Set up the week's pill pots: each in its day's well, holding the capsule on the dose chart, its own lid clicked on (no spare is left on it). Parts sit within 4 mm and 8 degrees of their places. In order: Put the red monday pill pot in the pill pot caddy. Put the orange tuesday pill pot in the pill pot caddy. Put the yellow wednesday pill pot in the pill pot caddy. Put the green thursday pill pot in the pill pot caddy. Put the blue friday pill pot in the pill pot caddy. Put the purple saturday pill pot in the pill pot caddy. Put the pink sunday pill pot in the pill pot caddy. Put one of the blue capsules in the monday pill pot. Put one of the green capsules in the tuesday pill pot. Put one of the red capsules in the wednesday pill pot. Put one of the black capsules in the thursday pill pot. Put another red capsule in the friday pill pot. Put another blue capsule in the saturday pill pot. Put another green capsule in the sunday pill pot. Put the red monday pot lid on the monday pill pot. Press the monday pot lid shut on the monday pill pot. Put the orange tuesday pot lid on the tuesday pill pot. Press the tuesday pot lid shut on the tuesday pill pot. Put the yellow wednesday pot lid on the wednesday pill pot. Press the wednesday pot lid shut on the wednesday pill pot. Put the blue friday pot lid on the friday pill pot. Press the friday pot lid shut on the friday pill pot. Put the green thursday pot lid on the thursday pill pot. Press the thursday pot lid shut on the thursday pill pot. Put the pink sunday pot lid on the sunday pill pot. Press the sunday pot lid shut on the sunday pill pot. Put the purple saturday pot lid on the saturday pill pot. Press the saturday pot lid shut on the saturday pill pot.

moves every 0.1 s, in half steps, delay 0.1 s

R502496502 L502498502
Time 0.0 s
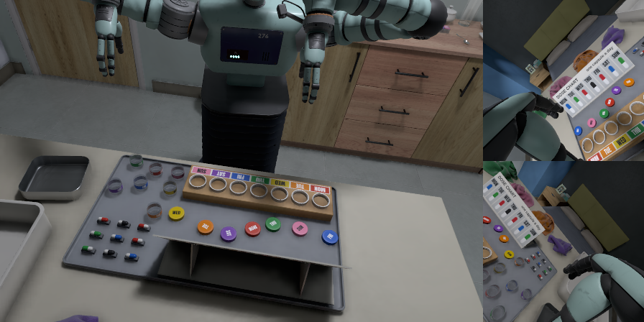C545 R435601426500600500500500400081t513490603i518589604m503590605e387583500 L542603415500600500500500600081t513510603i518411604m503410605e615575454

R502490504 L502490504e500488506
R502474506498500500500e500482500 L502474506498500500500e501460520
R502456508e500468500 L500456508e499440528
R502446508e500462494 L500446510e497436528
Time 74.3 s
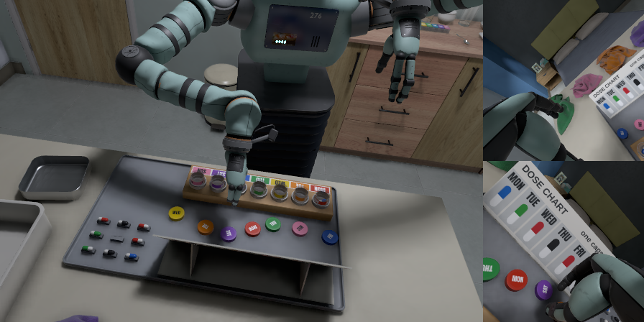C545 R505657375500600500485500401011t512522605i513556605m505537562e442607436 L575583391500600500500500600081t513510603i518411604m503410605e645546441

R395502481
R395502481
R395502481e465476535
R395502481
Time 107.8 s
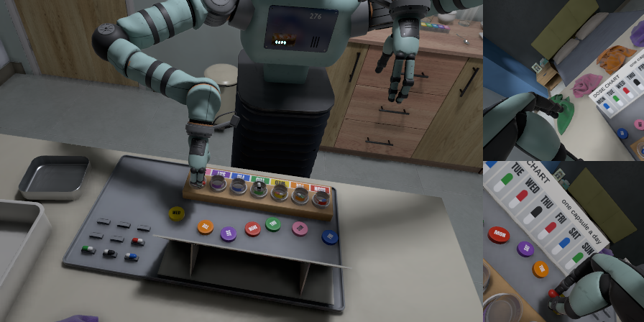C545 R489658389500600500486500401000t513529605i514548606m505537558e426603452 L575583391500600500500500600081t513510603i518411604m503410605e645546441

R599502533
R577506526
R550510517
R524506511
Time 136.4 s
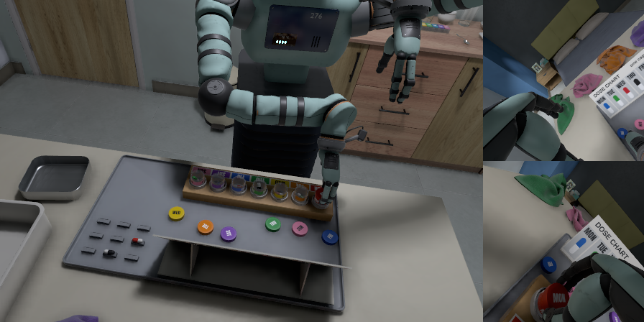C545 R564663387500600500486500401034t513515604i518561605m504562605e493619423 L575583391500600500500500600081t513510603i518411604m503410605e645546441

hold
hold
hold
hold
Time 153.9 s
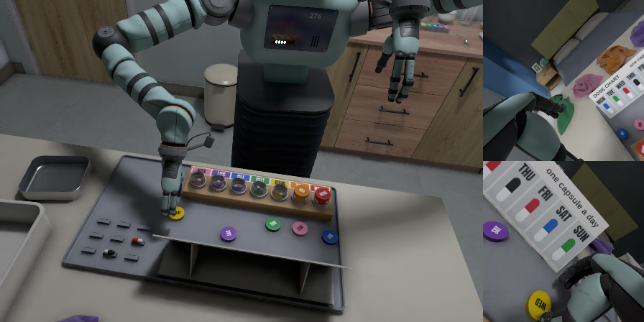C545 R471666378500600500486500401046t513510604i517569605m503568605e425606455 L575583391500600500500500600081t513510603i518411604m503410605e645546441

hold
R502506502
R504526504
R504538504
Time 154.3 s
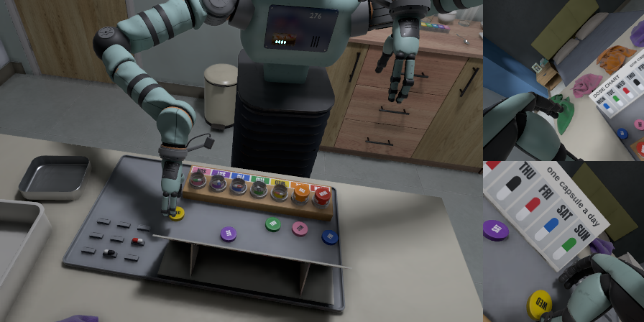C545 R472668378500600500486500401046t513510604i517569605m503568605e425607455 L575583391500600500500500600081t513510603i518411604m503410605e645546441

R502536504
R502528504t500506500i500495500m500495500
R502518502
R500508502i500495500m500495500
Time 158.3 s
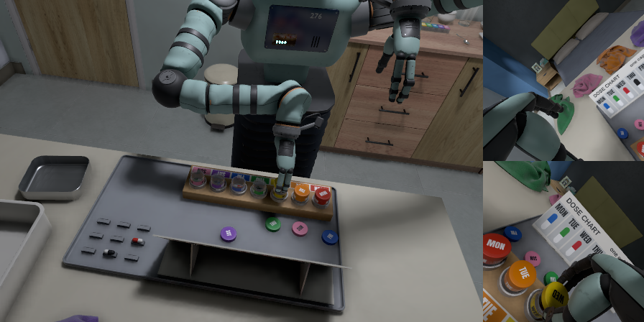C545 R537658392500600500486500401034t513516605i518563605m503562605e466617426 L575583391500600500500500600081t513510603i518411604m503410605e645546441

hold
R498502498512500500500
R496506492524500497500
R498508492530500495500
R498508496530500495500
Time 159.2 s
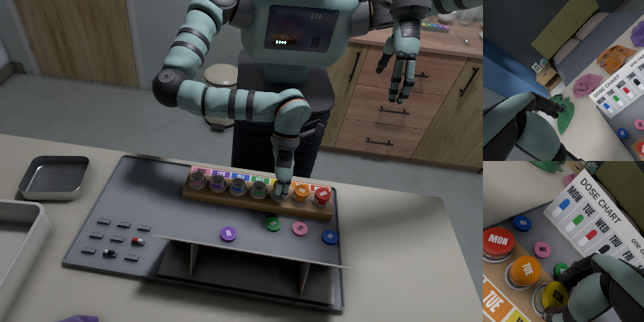C545 R537661391503597522486522404034t513516605i518563605m503563605e466616425 L575583391500600500500500600081t513510603i518411604m503410605e645546441

R500504508470500505500
R500504506470500505500
R500504504480500503500
hold
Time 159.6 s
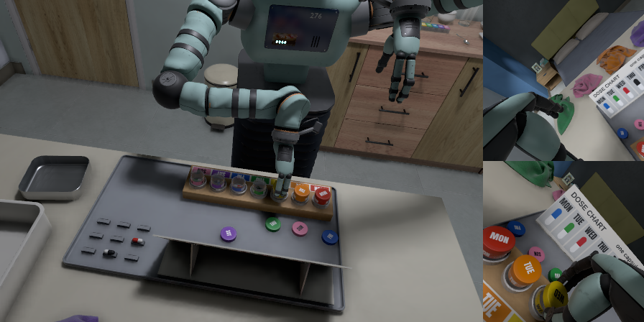C545 R537662392500600501486501401034t513516604i518563605m503563605e466618427 L575583391500600500500500600081t513510603i518411604m503410605e645546441

R498502500
hold
Ri499491498m501496499
hold
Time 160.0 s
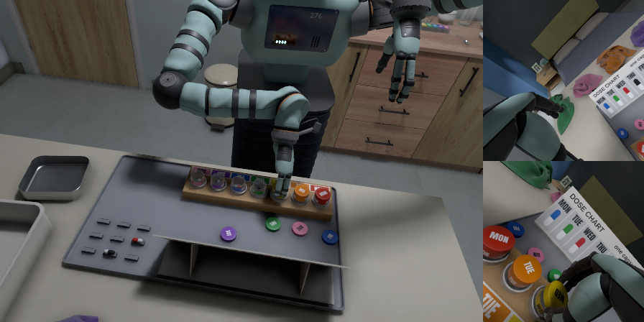C545 R537662392500600500486500401034t513516604i518563605m503562605e466619427 L575583391500600500500500600081t513510603i518411604m503410605e645546441

hold
R500492500
R500484500
R500480502
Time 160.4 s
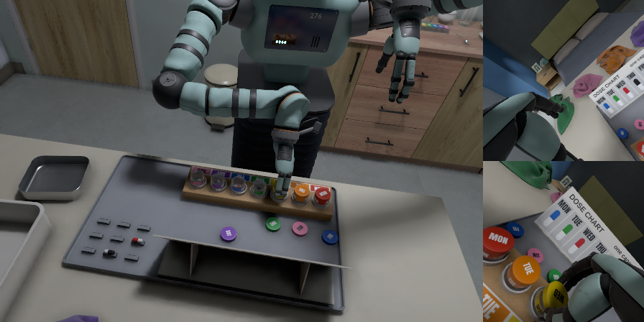C545 R537661391500600500486500401034t513516605i517563605m504563605e466619427 L575583391500600500500500600081t513510603i518411604m503410605e645546441

R500478504
hold
R498494502
R498496502
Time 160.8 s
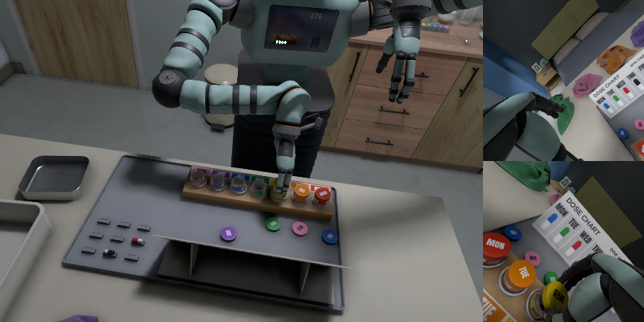C545 R537658392500600500486500401034t513516605i517563605m504563605e466617426 L575583391500600500500500600081t513510603i518411604m503410605e645546441

hold
R500498502502500500500
R500502498512500498500
R500506496524500495500
R500506496530500495500
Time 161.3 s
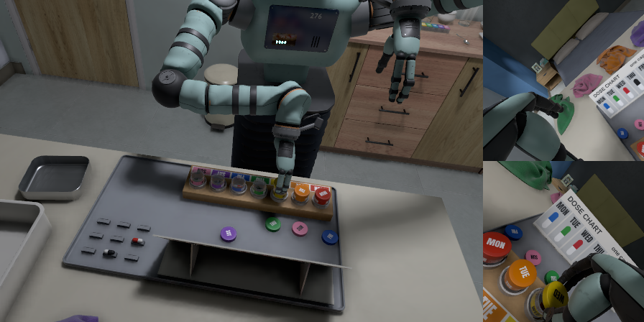C545 R537659391501600504486504401034t513516605i517563605m504563605e466617426 L575583391500600500500500600081t513510603i518411604m503410605e645546441

R498506496528500495500
R500504500518500498500
R500500506
R500500510488500502500
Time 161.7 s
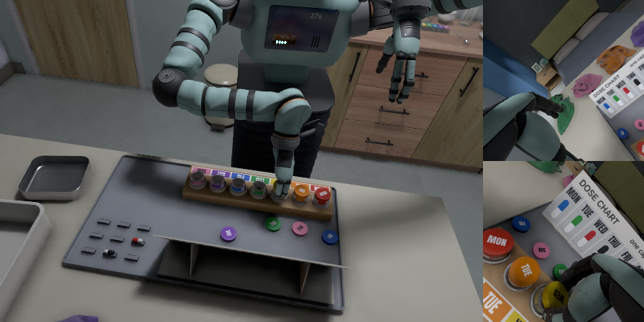C545 R537661391503597523486524404034t513516605i517563605m504563605e466616425 L575583390500600500500500600081t513510603i518411604m503410605e645546441

R500504510474500503500
R500504508470500503500
R500502508470500505500
R500500504480500503500
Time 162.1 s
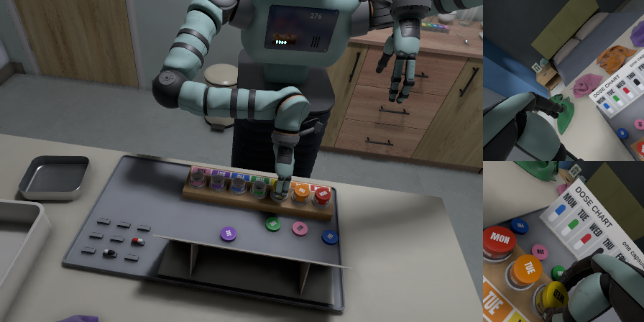C545 R537662392501600509486509401034t513516605i517563605m504563605e466618426 L575583391500600500500500600081t513510603i518411604m503410605e645546441

R500500500
R498500500
hold
hold
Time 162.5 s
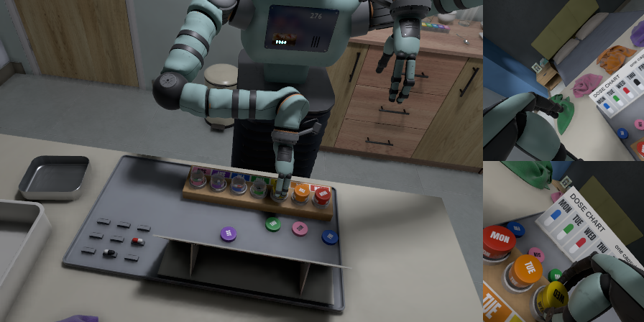C545 R537663392500600500486500401034t513516605i517563605m504562605e466619427 L575583391500600500500500600081t513510603i518411604m503410605e645546441

hold
Rt501510498i500493499m500497499
Rt501504500i500497500m500499500
Rt500499500i500501500m500501500
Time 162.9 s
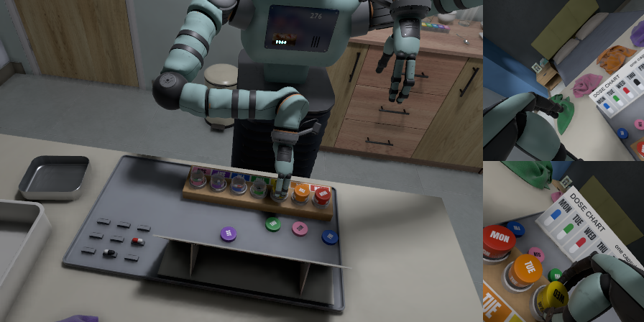C545 R537663392500600500486500401034t513516605i517563605m504562605e466619427 L575583391500600500500500600081t513510603i518411604m503410605e645546441

Rt500499500i500501500
Rt500499500i500502500m500502500
Rt500498500i500502500m500503500
Rm500502500
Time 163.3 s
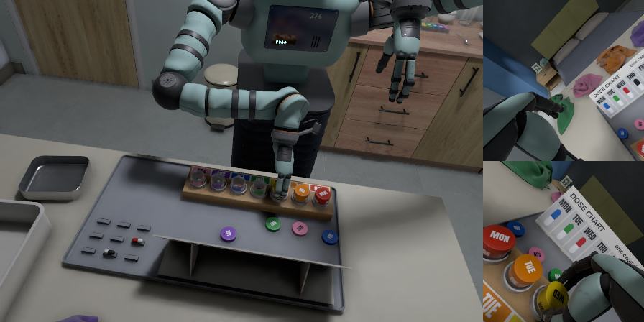C545 R537663392500600500486500401038t513514605i518565605m504564605e466619427 L575583391500600500500500600081t513510603i518411604m503410605e645546441

hold
R500496502
R500486502
R500478502t500503500i500498500m500498500
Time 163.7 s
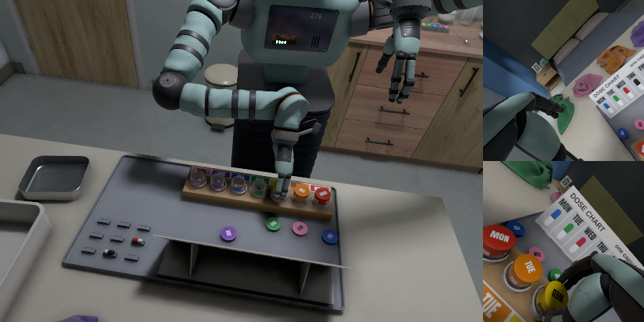C545 R537663392500600500486500401041t513512605i518566605m504566605e466619427 L575583391500600500500500600081t513510603i518411604m503410605e645546441

R500478502t500509500i500492500m500492500
R500484502t500512500i500488500m500488500
Rt500505499i500497499m500498499
R500498500t500501500i500499500m500499500
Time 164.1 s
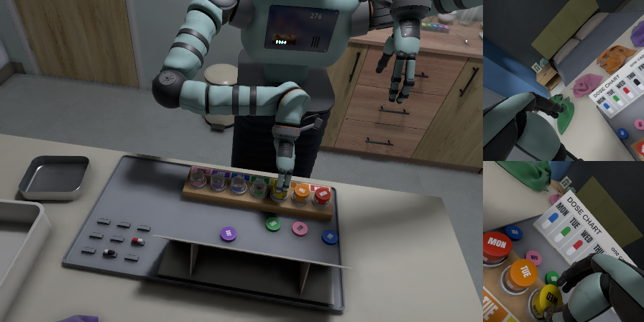C545 R537659392500600500486500401027t513520605i518559605m504559606e466617426 L575583391500600500500500600081t513510603i518411604m503410605e645546441

R500500502t500501500i500499500m500499500
R498502502t500504499i500496500m500497500
R498506502t500501500i500499500m500499500
R500510502t500501500
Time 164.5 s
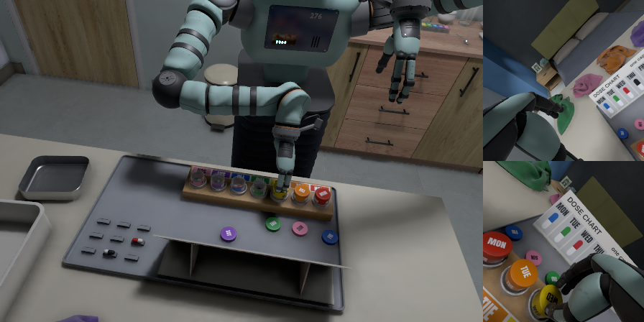C545 R537659392500600500486500401021t513523604i518556605m504557605e466618426 L575583391500600500500500600081t513510603i518411604m503410605e645546441

R500512502t500505499i500498499m500498499
R500518504t501509498i500495499m500497499
R500522502t501511497i500493498m500496499
R498524500i500494499
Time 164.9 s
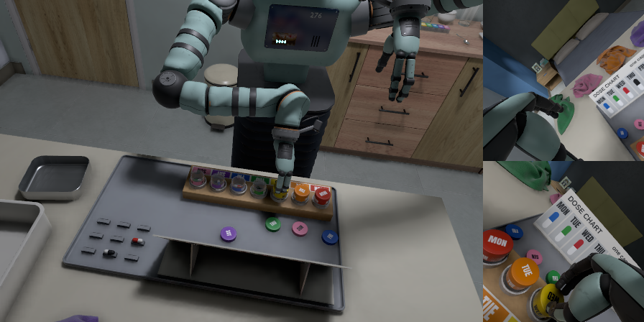C545 R537661392501600499486500401018t513524604i517555605m504555604e466619427 L575583391500600500500500600081t513510603i518411604m503410605e645546441

R498526498
R498524496
R496506496500502502500t501505499i500501500m500501500
R498488496t501499501i500505501m500503501
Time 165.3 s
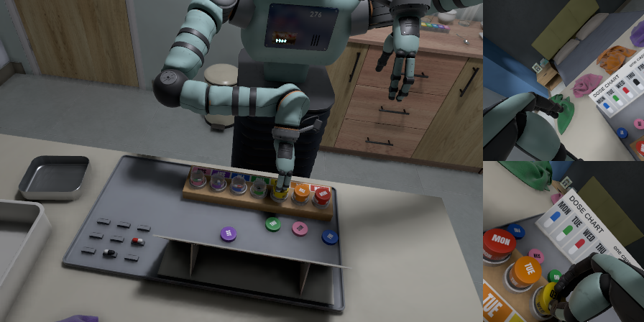C545 R537661392501600500486500401012t512527603i517550604m504553604e466619427 L575583392500600500500500600081t513510603i518411604m503410605e645546440

R498484498t500493502i500508502m500505502
R500486504t500491502
hold
hold
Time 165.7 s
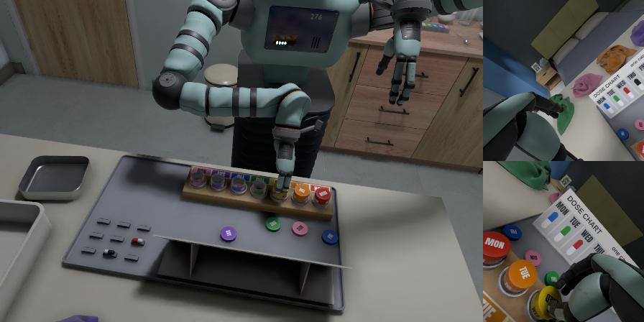C545 R537659391500600500485500401020t513524604i518556605m504557605e466618426 L575584390500600500500500600081t513510603i518411604m503410605e645546441

hold
hold
hold
R500500500
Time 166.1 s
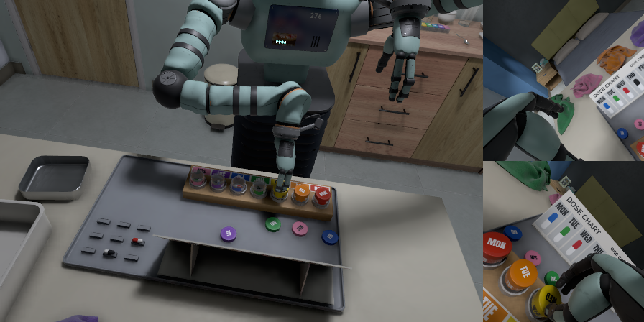C545 R537659392500600500485500401024t513521604i518557605m504557605e466618426 L575583391500600500500500600081t513510603i518411604m503410605e645546441

hold
hold
hold
hold
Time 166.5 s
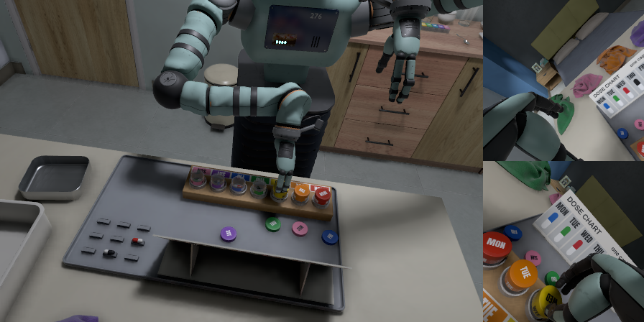C545 R537659391500600500485500401024t513521604i518557605m504557605e466618426 L575583391500600500500500600081t513510603i518411604m503410605e645546441

R508486494
R520476483t500498500i500503500m500503500
R545482463t500492500i500508500m500508500
R566494442t500490500i500510500m500511500
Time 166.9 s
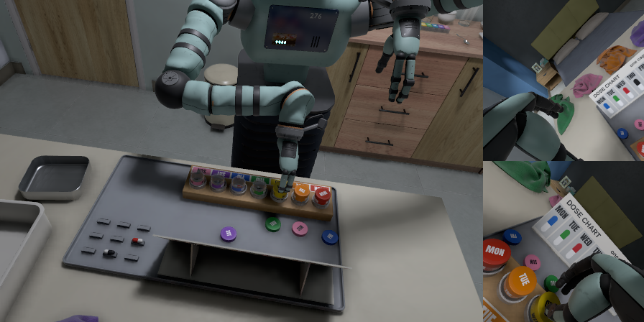C545 R539657389500600500485500401025t513520604i518558605m504558606e468617425 L575583391500600500500500600081t513510603i518411604m503410605e645546441

R578506434i500508500m500508500
R580514432
R578522434t500498500
R572528440
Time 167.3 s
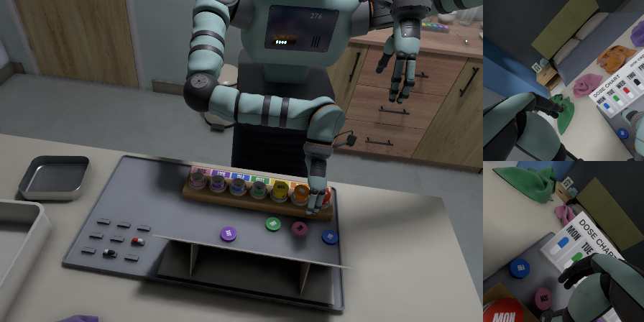C545 R555659375499600501485501401044t513511604i518568605m504568606e487615421 L575583390500600500500500600081t513510603i518411604m503410605e645546441

R551530457
R527526475
R510516490
hold
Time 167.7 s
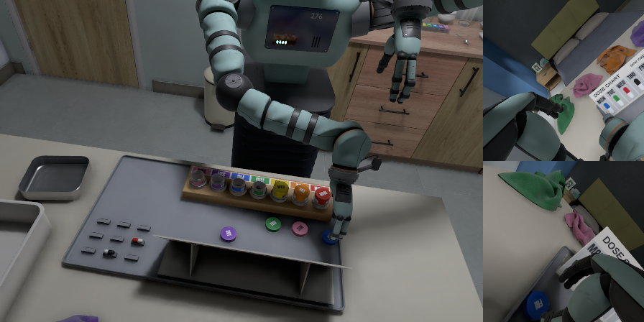C545 R567666365499600501485501401045t513510604i518568605m504568606e504614423 L575583391500600500500500600081t513510603i518411604m503410605e645546441

hold
hold
hold
hold
R498496504
